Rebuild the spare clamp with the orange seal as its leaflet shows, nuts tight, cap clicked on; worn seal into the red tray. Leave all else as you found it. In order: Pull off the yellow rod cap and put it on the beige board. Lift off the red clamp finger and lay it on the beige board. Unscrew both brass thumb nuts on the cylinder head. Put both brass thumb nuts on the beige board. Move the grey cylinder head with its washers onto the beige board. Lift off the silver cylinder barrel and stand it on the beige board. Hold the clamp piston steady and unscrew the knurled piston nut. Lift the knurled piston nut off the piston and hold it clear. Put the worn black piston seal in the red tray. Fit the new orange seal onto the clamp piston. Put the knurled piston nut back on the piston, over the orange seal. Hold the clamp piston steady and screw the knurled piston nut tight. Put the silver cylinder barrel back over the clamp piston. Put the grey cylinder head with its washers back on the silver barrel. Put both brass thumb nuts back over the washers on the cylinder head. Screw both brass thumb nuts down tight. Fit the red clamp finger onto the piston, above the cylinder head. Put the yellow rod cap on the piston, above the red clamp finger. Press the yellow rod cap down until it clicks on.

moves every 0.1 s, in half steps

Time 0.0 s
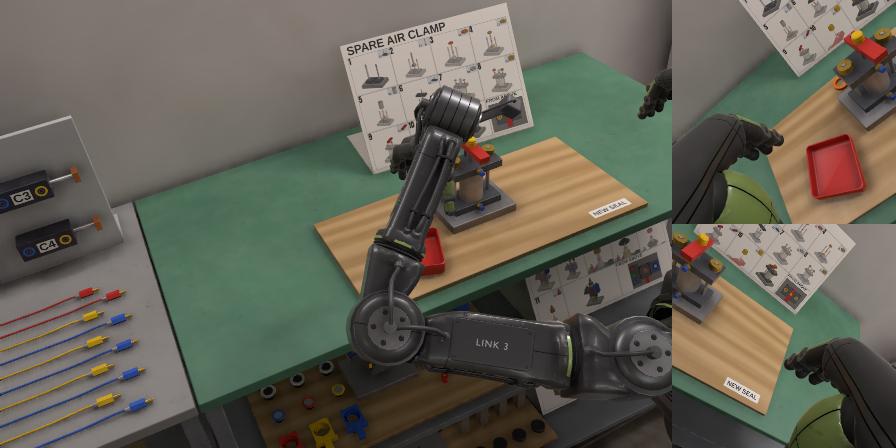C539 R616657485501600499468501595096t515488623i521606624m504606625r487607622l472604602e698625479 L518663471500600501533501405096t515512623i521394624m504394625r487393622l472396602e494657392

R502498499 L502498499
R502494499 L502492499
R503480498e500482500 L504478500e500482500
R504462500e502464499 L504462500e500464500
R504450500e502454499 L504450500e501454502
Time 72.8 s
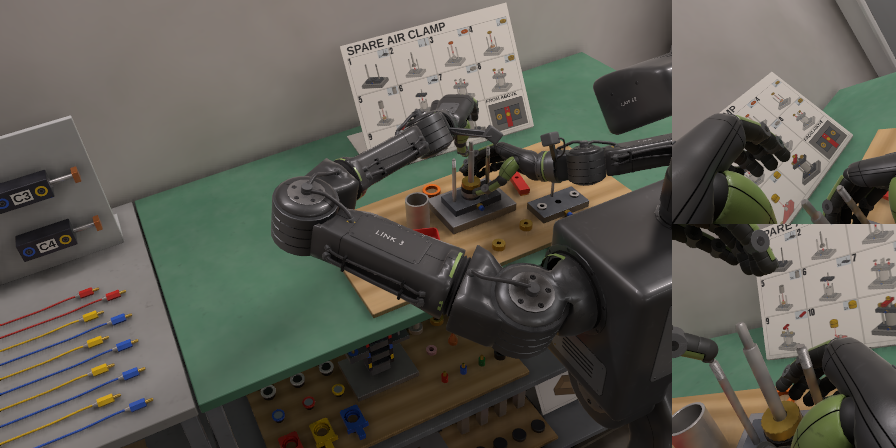C539 R543704527414550490478481596047t515516624i521578626m504578625r487579622l473581609e666682509 L542675530525585546471552420062t515492624i521415625m504415626r488414622l472412609e470642433

Lt530481499i501484498m500489501r500496500l500499500
Lt551457486i503461487m500466498r499483500l497493498
Lt549436468i505453477m500446486r497464493l493481491
Lt518429455i504463477m500452481r496452480l490475484
Lt489444462i502483487m501472483r496460476l492477483
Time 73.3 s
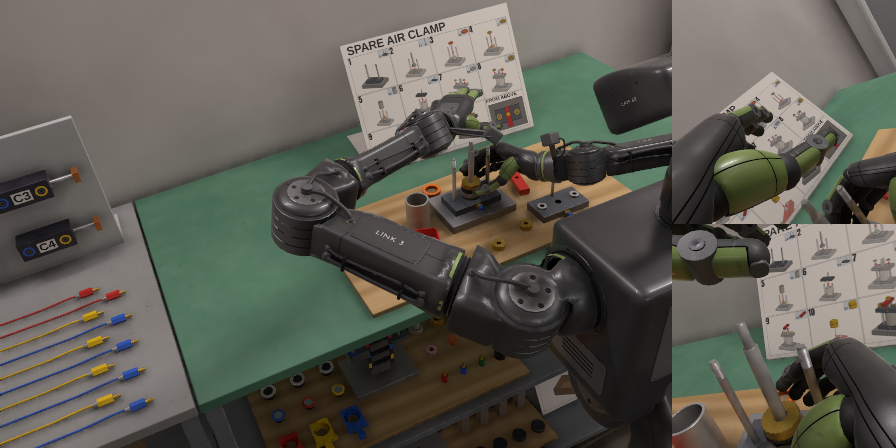C539 R543704527414550490478481596047t515516624i521578626m504578625r487579622l473581609e666682509 L542675530525585546471552420050t575428596i526365605m504361615r485377615l466394601e470642433

Lt485470478i501492492m501488490l494483484
Lt492489491m500492492
Lt494496498m500495495
L506508500t495498500
L521524506
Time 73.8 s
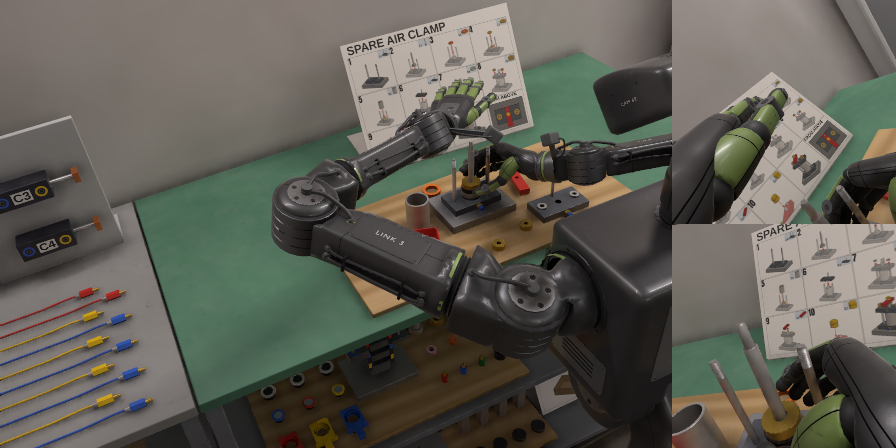C539 R543704527414550490478481596047t515516624i521578626m504578625r487579622l473581609e666682509 L543676530525585546471552420029t557396574i527357597m504347602r483355597l460377585e470642434

L534544512
L543558515
L540558514500500500500
L527548509
L514540503
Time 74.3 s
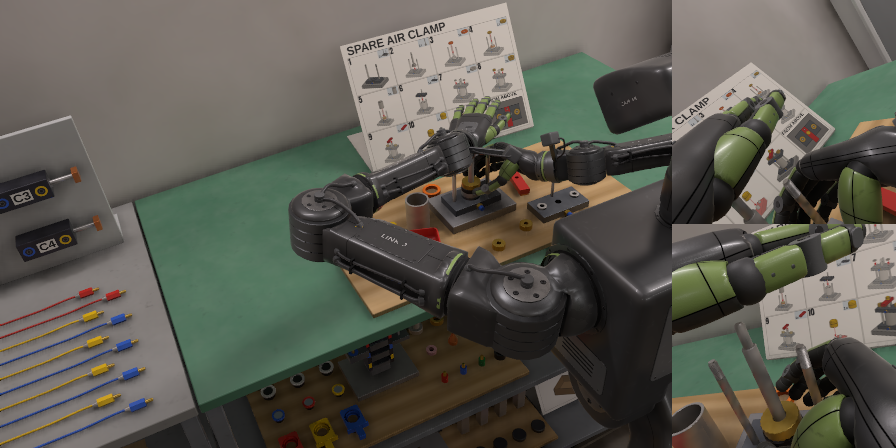C539 R543704527414550490478481596047t515516624i521578626m504578625r487579622l473581609e666682509 L552690534525585546471551419029t556396574i527357597m504347602r483355597l460377585e474655443

L505536498
L501526496
L501510498e502500501
Le503492503
hold
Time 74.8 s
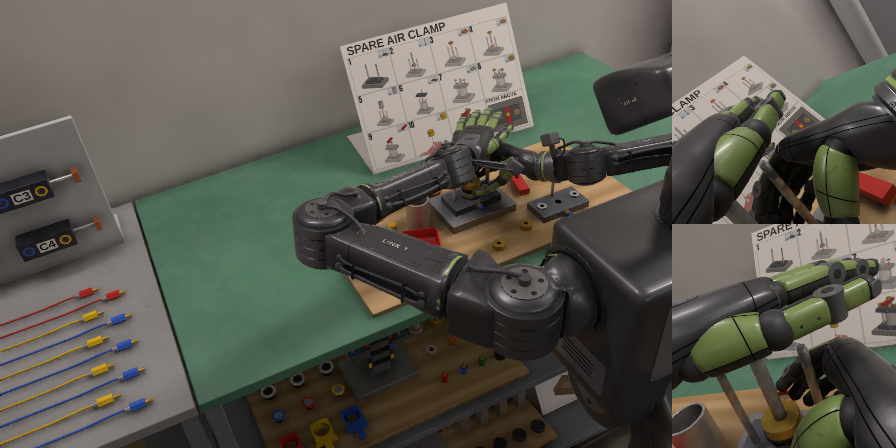C539 R543704527414550490478481596047t515516624i521578626m504578625r487579622l473581609e666682509 L552696534525585546471552419029t556396574i527357597m504347602r483355597l460377585e474659444

hold
L499500497
L501506498
L501510498
L501512498
